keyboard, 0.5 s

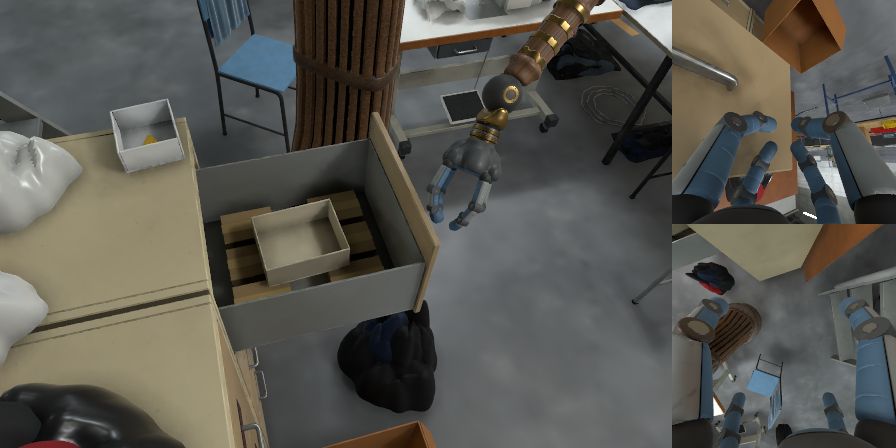R -668 429 1235, 0 100 -8, -69 6 72, 195, tips 0 -110 179, 109 0 179, 0 109 179, -109 0 179. L 258 878 683, -36 69 -62, 86 51 8, 36, tips 0 28 179, 28 0 179, 0 -28 179, -27 0 178. Camera 2091, 1 80 60, 100 -2 0

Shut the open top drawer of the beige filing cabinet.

R> d1 L> a50 f1 s14 e3 x1
